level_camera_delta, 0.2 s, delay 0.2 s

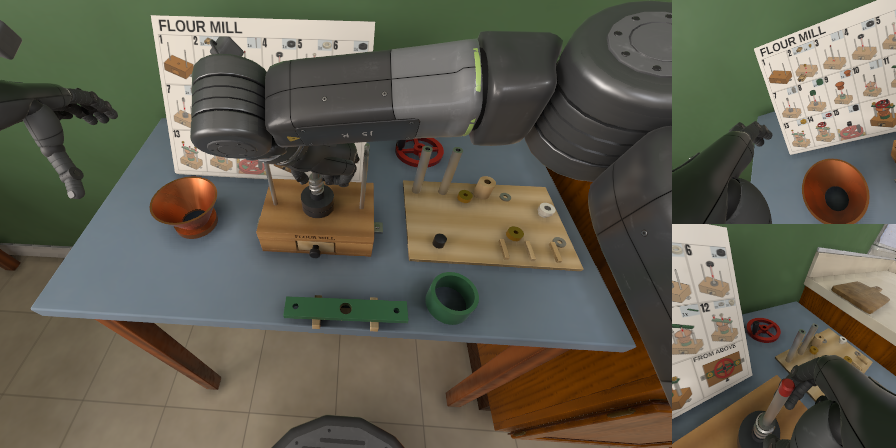R -28 340 367, -12 95 29, 91 -1 41, 34, tips 15 22 124, 24 71 125, 6 71 126, -10 40 65, -22 39 58. L -328 289 347, 25 97 5, 20 0 -98, 96, tips 15 36 107, 21 -130 107, 4 -130 108, -13 -130 105, -31 -125 83. Base. Head 4 45. Camera 1291, 0 79 61, 100 1 0

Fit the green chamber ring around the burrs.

R523487459504516501501t500500500i500500500m500500500r500500501l500500501 L500500500500500500500t500500501i500500500m500500500r500500500l500500501 B500500500
